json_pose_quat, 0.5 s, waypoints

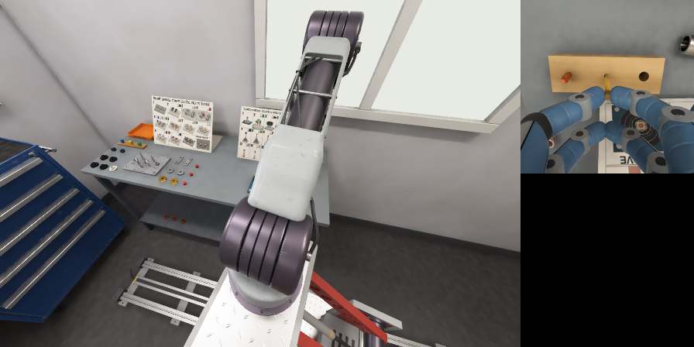R 217 -617 901, 0 0 -100, 98 18 0, 2, tips 19 -9 146, 18 10 146, -18 3 147, -18 -7 146. Base. Camera 160 116 1518, 28 -63 -72, -91 -41 0
{"arm": {"position": [0.217, -0.617, 0.901], "rotation": [0.002, 0.642, 0.767, -0.001], "gripper": 0.002, "thumb": [0.019, -0.009, 0.146], "index": [0.018, 0.010, 0.146], "middle": [-0.018, 0.003, 0.147], "ring": [-0.018, -0.007, 0.146]}, "base": [0.000, 0.000, 0.000]}

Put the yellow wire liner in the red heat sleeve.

{"arm": {"position": [0.225, -0.608, 1.103], "rotation": [0.002, 0.642, 0.767, 0.000], "gripper": 0.000, "thumb": [0.019, 0.002, 0.142], "index": [0.018, -0.006, 0.139], "middle": [-0.018, -0.013, 0.138], "ring": [-0.018, 0.009, 0.139]}}
